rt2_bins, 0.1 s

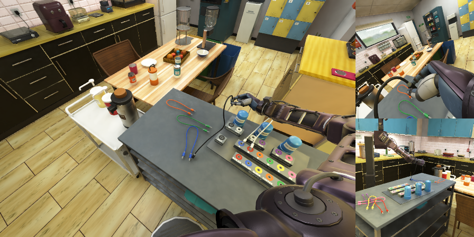R 506 -449 289, 51 76 -40, 83 -55 0, 3, tips 13 28 104, 13 49 105, 6 38 53, -8 36 47, -18 35 43. Base. Head -20 50. Camera 123 -31 758, 61 -22 -77, -34 -94 0

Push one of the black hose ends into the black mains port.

0 128 127 119 128 128 117 255 128 129 127 128 127 127 128 128 128 128 128 128 128 128 128 128 128 128 128 128
